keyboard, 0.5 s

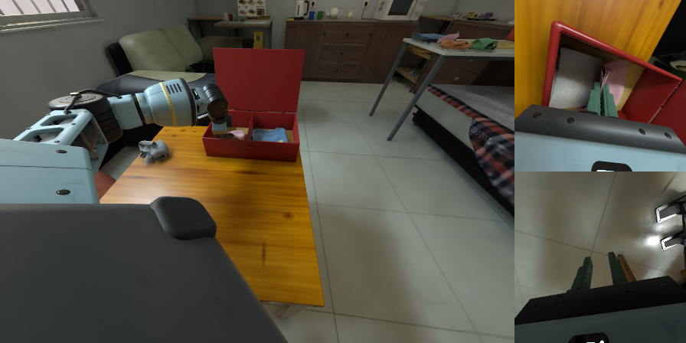R 341 529 -146, -3 100 6, -91 0 -41, 30. L -143 413 635, -3 90 43, -3 -43 90, 3. Base. Head 50 45. Camera 1015, 0 71 71, 100 0 0

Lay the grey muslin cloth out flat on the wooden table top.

L> z10
